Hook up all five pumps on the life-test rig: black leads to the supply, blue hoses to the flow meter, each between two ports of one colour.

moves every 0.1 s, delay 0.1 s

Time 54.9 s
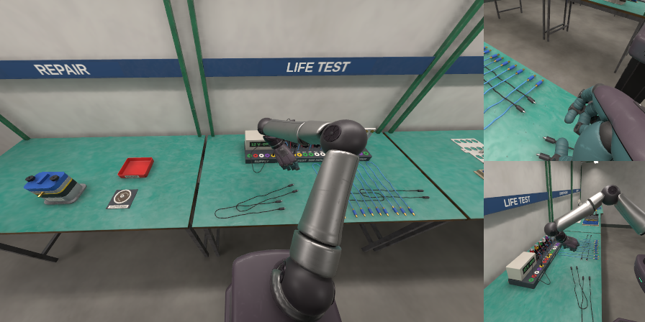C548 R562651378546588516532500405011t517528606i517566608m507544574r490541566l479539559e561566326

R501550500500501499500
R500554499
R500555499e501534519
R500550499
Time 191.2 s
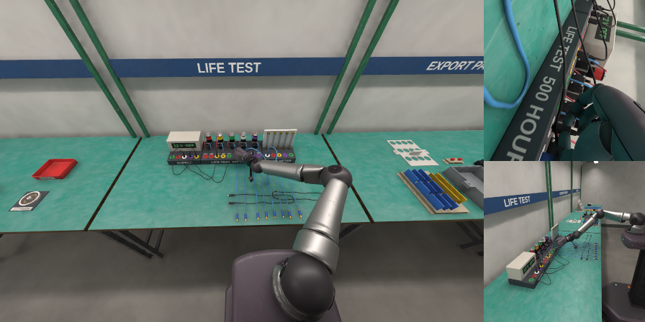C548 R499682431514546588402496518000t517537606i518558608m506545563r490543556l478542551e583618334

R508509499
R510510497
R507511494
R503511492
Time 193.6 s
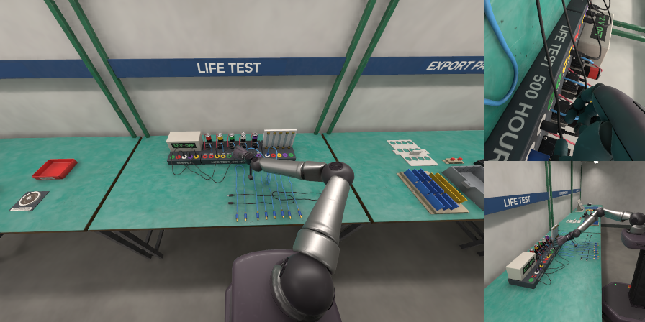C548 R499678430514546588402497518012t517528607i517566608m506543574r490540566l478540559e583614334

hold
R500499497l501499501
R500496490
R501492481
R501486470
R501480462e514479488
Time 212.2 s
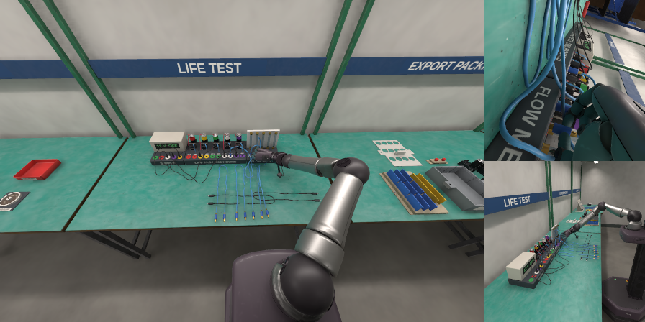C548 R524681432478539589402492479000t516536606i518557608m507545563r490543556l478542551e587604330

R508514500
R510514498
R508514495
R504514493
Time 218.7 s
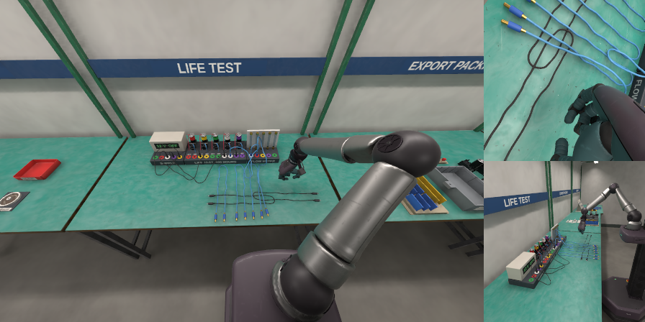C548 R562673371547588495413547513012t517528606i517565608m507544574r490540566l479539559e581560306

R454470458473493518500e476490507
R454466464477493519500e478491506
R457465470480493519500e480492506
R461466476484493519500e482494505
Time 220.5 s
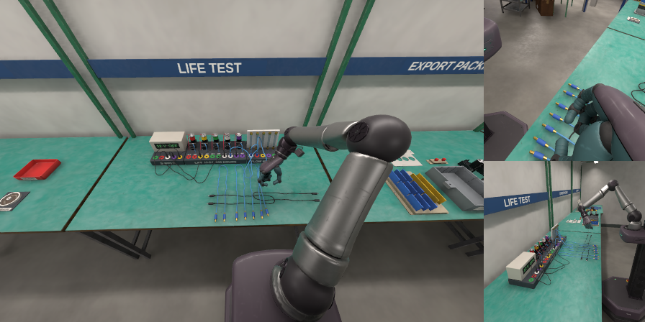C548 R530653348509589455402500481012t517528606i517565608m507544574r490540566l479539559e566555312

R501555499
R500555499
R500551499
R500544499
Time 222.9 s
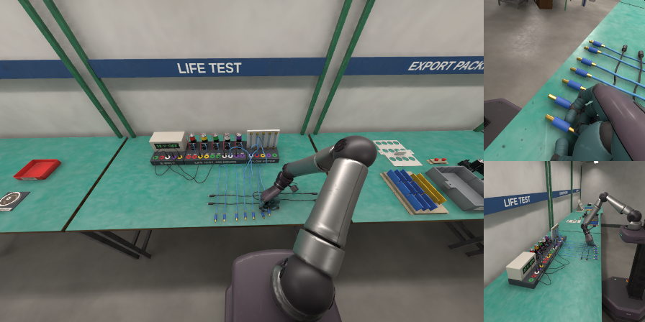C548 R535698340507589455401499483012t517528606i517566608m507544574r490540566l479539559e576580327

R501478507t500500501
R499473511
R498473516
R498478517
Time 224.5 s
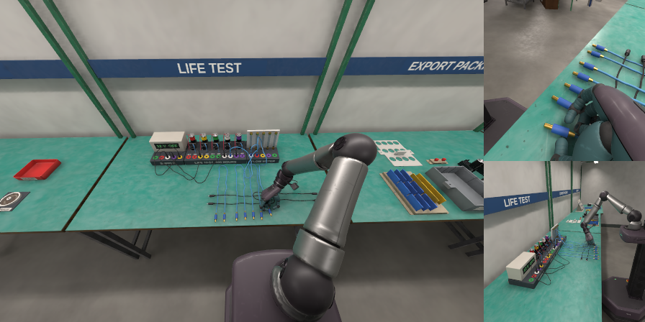C548 R535696340510589455402500479012t517528607i517565608m507544574r490540566l479539559e575578327

hold
Rt500505500i501495500
Ri500495500
hold
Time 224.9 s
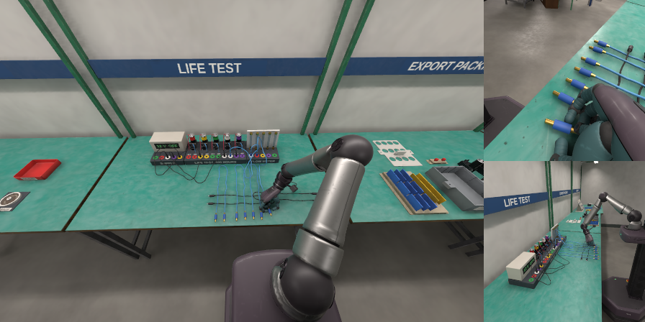C548 R535698340510589456402500479012t518528606i518565607m507544574r490540566l479539559e575580329

Ri500495500
R501504499500500500500
R501504499t499503500
Rt498498500i500496500
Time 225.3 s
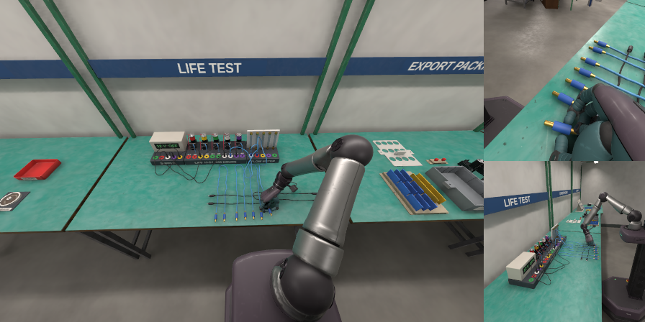C548 R535698340509589456402500479007t519531606i518562607m507544574r490540566l479539559e575580329

Ri500496500
Ri500496500
Rt499503499i500497499
Rt500511495i502490495m500500498r500500498l500500498
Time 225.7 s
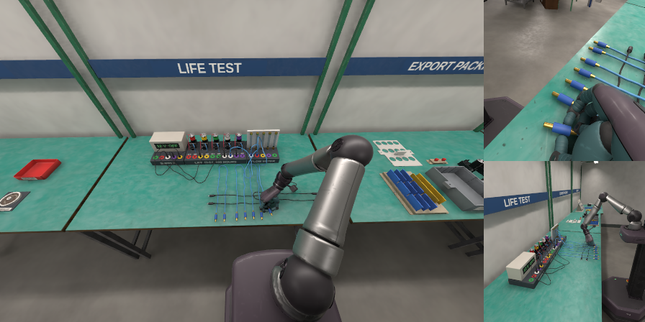C548 R535698340509589456402499479007t519530606i518561607m507544574r490540566l479539559e575580329

Rt501519491i503484491m500500497r500500497
Rt501520490i503483490m500500497l501500497
Rt501519491i503484491m500500497r500500497
Rm500500497r500500497l501501498
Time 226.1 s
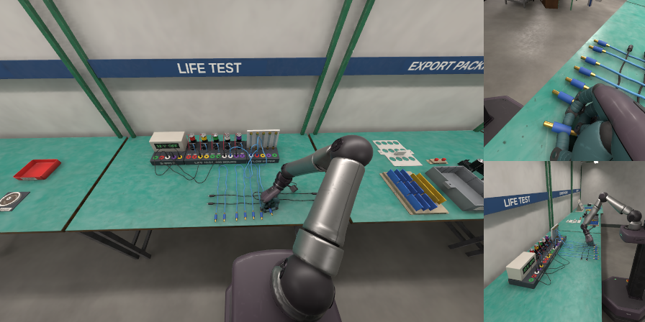C548 R535699340509589456402500479001t519535604i520557606m507544571r490540563l479540557e575580329

Rt501519490i503483490m500500497l500500498
Rt501519489i503482490m500500497r500500497l500500498
hold
R500502498i504482489m500500497r500501497l500501498
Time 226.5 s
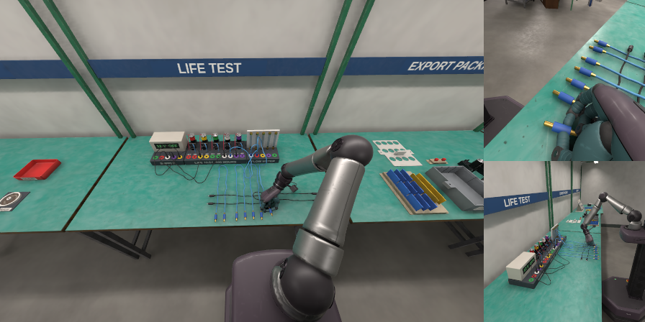C548 R535698340509589456402500479000t519536605i519558606m507544567r490540560l479540554e575580329

R500496498
R500489498m500500497l500501498
R500477498t502519488m500501498r499501498l500501498
R500466499t501515491i503486491m500501498
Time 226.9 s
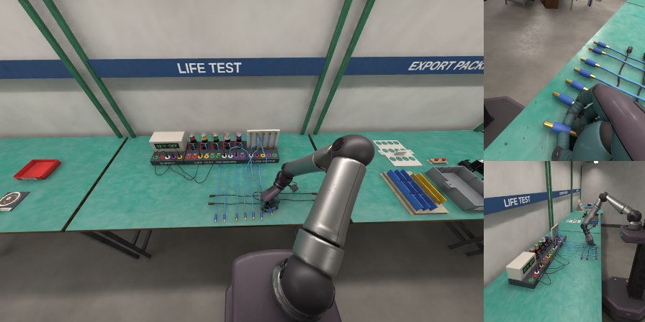C548 R535696340510589456402500479000t518536606i519557607m507544564r490541557l478541552e575579328

R500456499t500511494i502489494m500501498l500501498
R500453499t500508496i501492496r500501499
R500465499r500502499
Ri502492496
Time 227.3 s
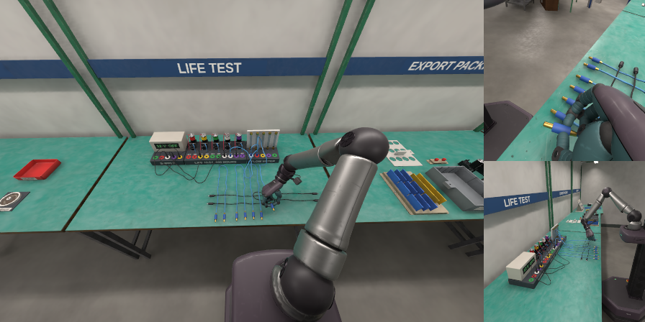C548 R535682340510589456402500479001t518535606i518557607m507545562r490542556l478542550e573569322

R500495499r500501500l500500501
Rm500500501
Rt501508495
hold
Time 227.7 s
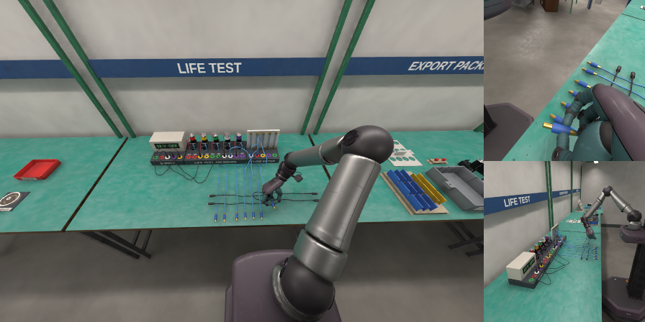C548 R535679340510589456402500479001t518535606i520557607m507545562r490543556l478542551e573566320

hold
hold
R501500499
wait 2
R490492506507502502500
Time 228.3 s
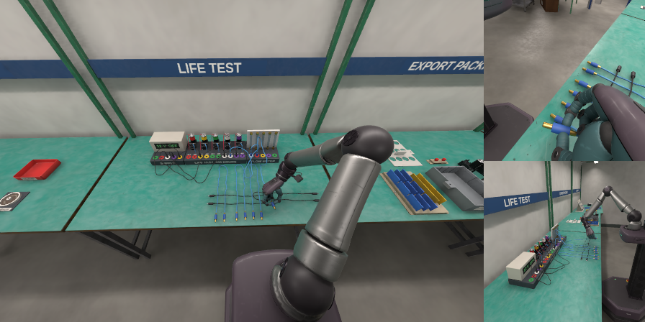C548 R535680340510589455402500479001t518535606i520557607m507545563r490543556l478542551e573566320

R478483513515504504500
R466478519520506505500
R459478522522506505500
R452481525522507505500
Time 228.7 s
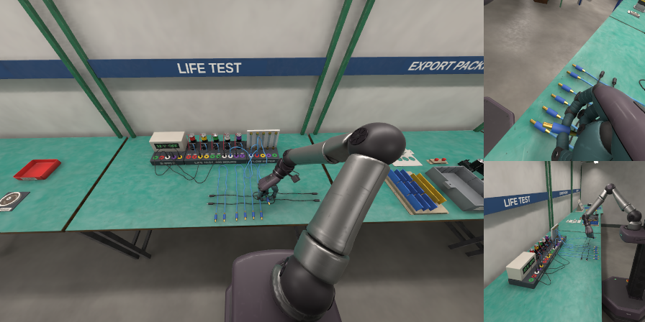C548 R527675346504596471401499484001t518535606i520557607m507545563r490543556l478542551e573561315

R448483527522507505500t501511494i501490494
R445486528521506505500t501513493i501488493
R444489529520506504500t502515491i502487492
R443491529520506503500t502517490i502485490
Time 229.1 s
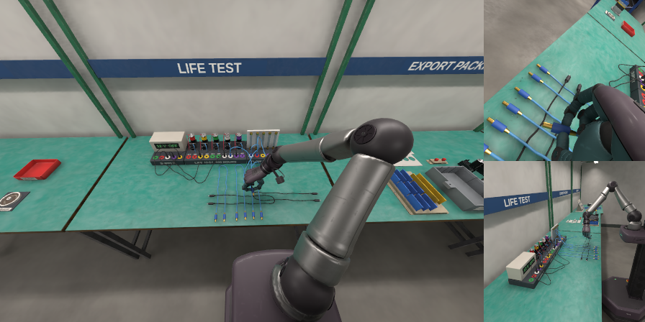C548 R509669357498600496400498491001t518535606i522557607m507545563r490543556l478542551e570556312

R443493529520506503500t503519488i500484489
R442494529519505503500t503519488i503483489
R442495530519505503500
R442497531519505503500
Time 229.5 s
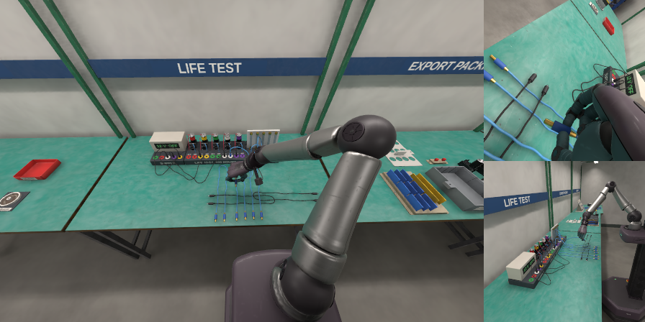C548 R489667368496598519400497497000t519536605i519557607m507545563r490543556l478542551e564557315

R442498532519505502500
R443500532518505502500
R444500533519505501500
R444502534519505501500
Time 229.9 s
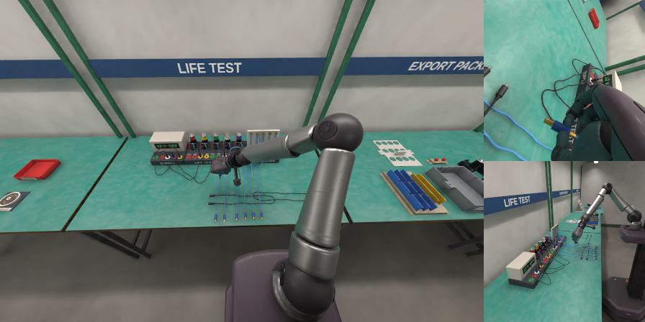C548 R470667381496592540400495502000t519536605i519557607m507545563r490543556l478542551e554560323

R445503535519506501500
R446504537519506501500e454525522
R447506538520506501500e453529521
R449507540521506500500e452534520
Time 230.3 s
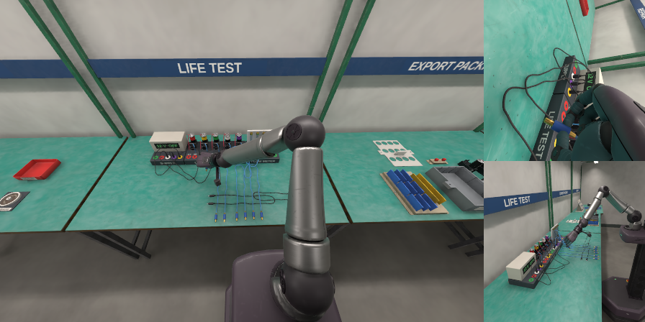C548 R451667395499581559401493508000t520536605i519557607m507545563r490543556l478542551e539566330

R452509542522506499500
R456510544523506499500
R460511546523506499500
R467512546523506498500
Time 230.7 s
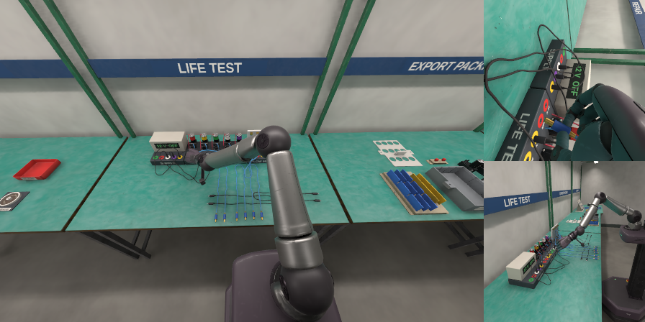C548 R435670411505563577401492513000t520536605i519557607m507545563r490543556l478542551e522578336

R474512545522506498500e462553509
R483511539516504498500
R491510532510502499500
R497506520
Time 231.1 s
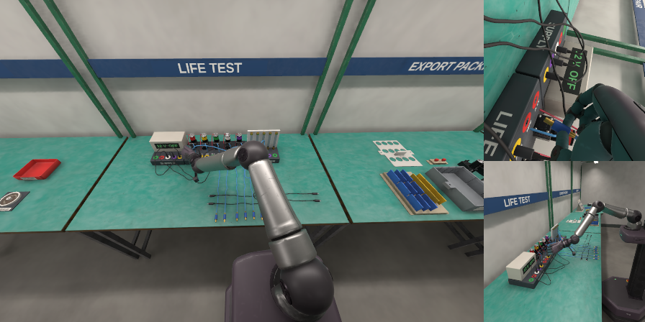C548 R427673427512545589402491518000t520536605i519557607m507545563r490543556l478542551e509594339

Rt500517490i503484489
Rt500512493i503488492m500500499l500500499
Rt499510495i502490495r500501499
Rt499509496i502491496r500500499
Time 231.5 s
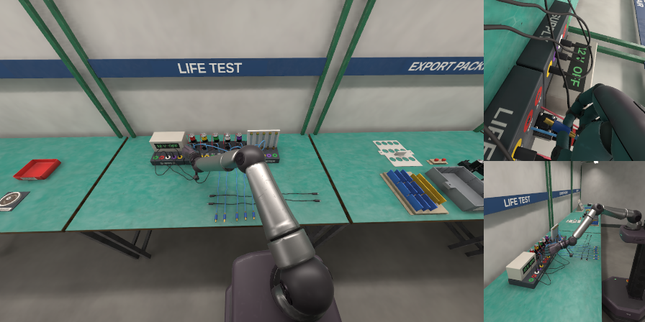C548 R426674430512542590402490517000t519536605i518557607m507545562r490543556l478542550e507599340

Rl501500500
hold
hold
R501498500
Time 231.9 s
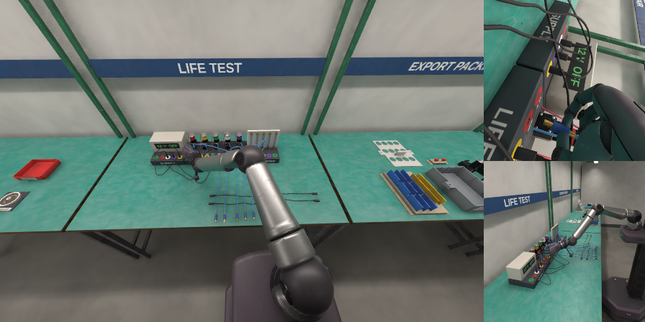C548 R426674430512542590402490517001t519536606i520557608m507545562r490543555l478542550e507600340

hold
hold
hold
R502503498504500498500
R502506498507500497500
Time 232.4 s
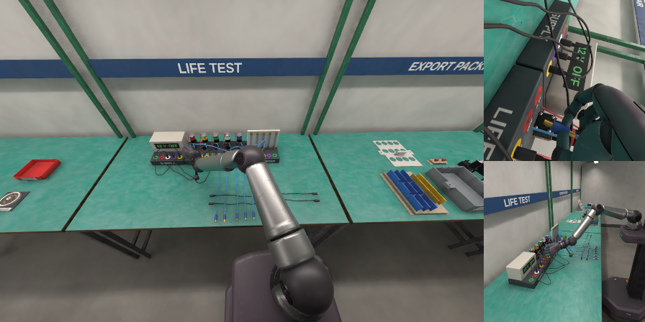C548 R426674431512542590402490517001t519536606i520557608m507545562r490543555l478542550e507600340

R502509497508500496500
R502507498507500497500
R502503498505500498500
R502501499503500499500
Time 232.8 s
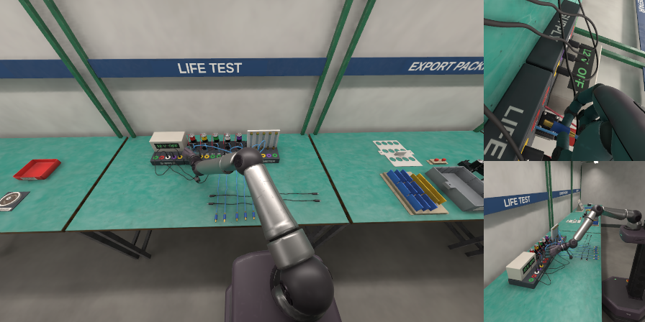C548 R426677430513535593402493517001t519536606i520557608m507545562r490543555l478542550e505602340

hold
R501499499
hold
hold
R501501499500500499500
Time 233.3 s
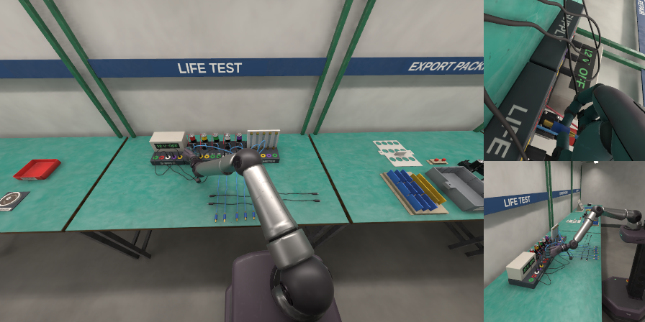C548 R427677430514532594402493517001t519536606i520557608m507545562r490543555l478542550e505603340

R501502499
R501503499
R501502499
R501502499
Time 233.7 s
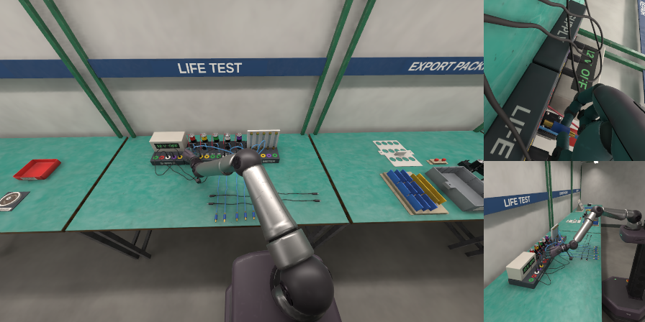C548 R427678430514532594402494517001t519536606i520557608m507545562r490543555l478542550e504603340

R500502499
R500502499
R500502499
R501502499
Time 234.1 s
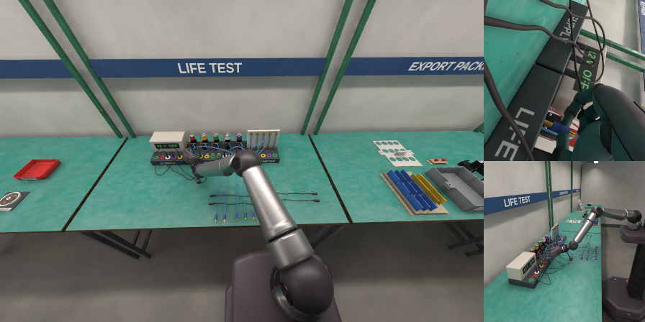C548 R427679430514532594402494517001t519536606i520557608m507545562r490543555l478542550e504605340

R501503498
hold
Rt501512494i501488493m500500501r500500501l500500501
Rt502514493i502486492
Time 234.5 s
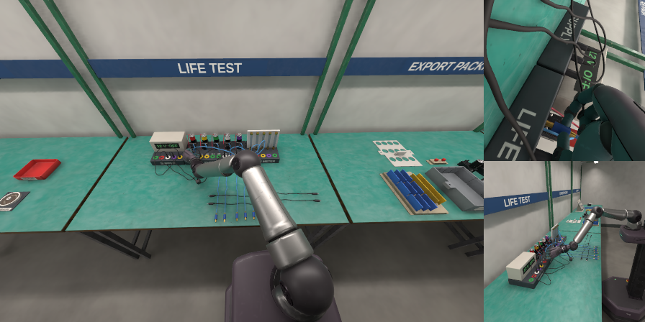C548 R426680430514532594402494517000t518536606i520557608m507545562r490543555l478542550e504605340

Rt502516491i502484490
Rt503518490i504483489
Rt503520488i504481487
R501502498t504525482i506477481
R501505498t504526481i506476480
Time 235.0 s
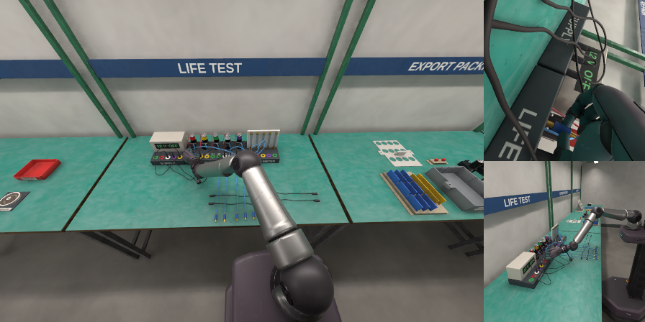C548 R426680430514532594402494517000t518536606i518557608m507545563r490543556l478542551e504605340

R502509497t504527481i506475480
R503512496
R503514496
R503514498
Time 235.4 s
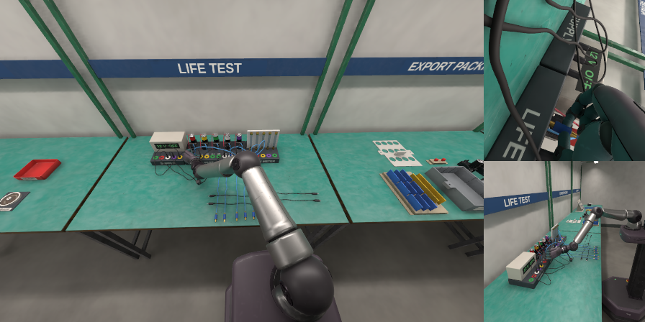C548 R427681430514531594402494517000t517537606i518558609m507545563r490543556l478542551e503606341

R505514499
R508514498i507474478e506508503
R509515496
R507515493
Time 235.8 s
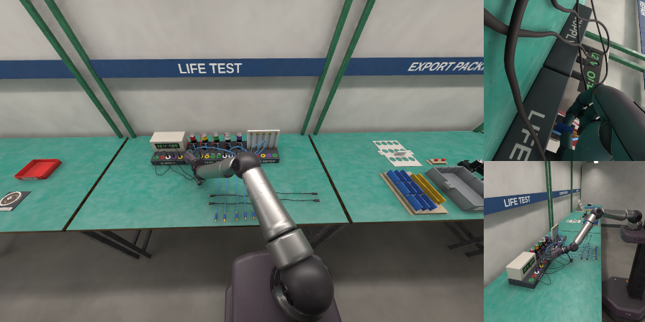C548 R427682431514531594402493517000t515539606i518559609m507545563r490543556l478542551e504608341

R503515492
R499515495
R498514499
R502514502
